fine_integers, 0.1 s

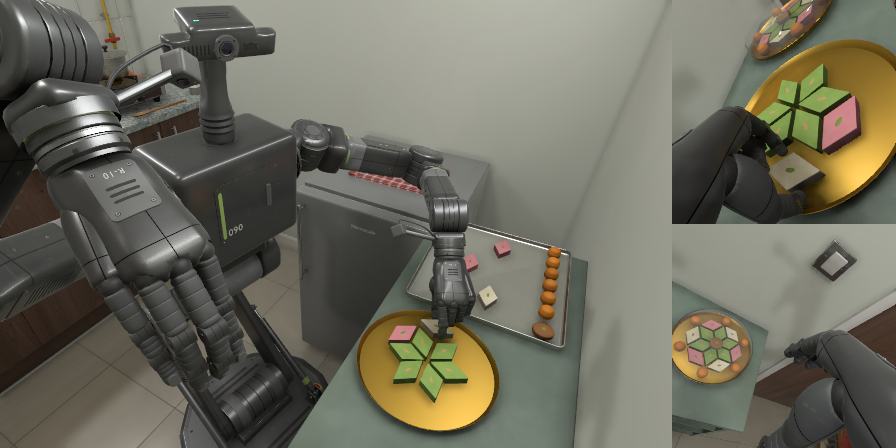R 424 -321 398, 0 0 -100, 100 0 0, 96, tips 15 -12 123, 21 106 124, 4 106 125, -13 107 122, -28 104 102. L 470 146 25, 8 -9 -99, -64 76 -12, 26, tips 15 -19 125, 15 -75 126, 7 -44 67, -10 -42 60, -21 -40 54. Base. Camera 669 -420 655, -53 63 -57, 76 66 2
42447,-32139,39781,22218,22194,-18,9600,1493,-1203,12306,2112,10564,12424,394,10632,12533,-1255,10667,12163,-2816,10435,10223,46988,14599,2464,-10669,29082,-1766,2577,1506,-1853,12453,1477,-7506,12560,651,-4354,6728,-1002,-4170,5994,-2139,-4011,5448,0,0,0

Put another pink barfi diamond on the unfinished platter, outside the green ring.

42331,-32043,39846,22209,22182,-38,9600,1492,-1200,12307,2112,10562,12425,393,10631,12533,-1256,10666,12164,-2816,10434,10224,46815,14331,2860,-10447,28496,-3602,2747,1517,-1783,12454,1479,-7544,12557,651,-4358,7292,-1007,-4030,6249,-2121,-3863,5663,0,2,-2
